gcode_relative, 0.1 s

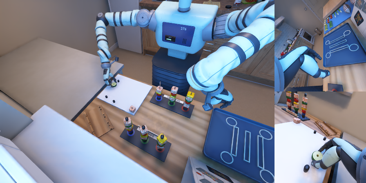R 465 -275 25, -6 42 -91, 99 12 0, 20, tips 13 15 104, 13 59 105, 6 37 61. L 496 294 200, -4 -2 -100, 55 -84 0, 27, tips 13 -12 105, 13 -67 105, 5 -37 62. Base. Camera 857 199 634, -52 -38 -77, -51 86 -8

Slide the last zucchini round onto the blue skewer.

T1 G91 G1 X-0.6 Y2.9 Z10.6 A0.0 B0.0 C0.0 S4.4
T2 G91 G1 X0.0 Y0.0 Z0.0 A0.0 B0.0 C0.0 S27.5
